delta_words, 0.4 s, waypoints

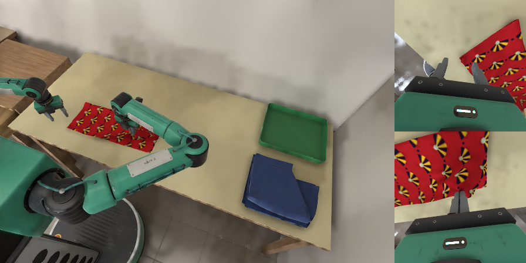R -284 901 584, 0 100 -1, 94 0 -34, 2. L -685 922 680, 1 100 0, 91 -1 42, 60. Base. Camera 1006, 3 84 55, 100 -4 0

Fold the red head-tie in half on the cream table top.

R left 1 up 16 away 36 tipaway 0 close 1 L right 0 B500500500
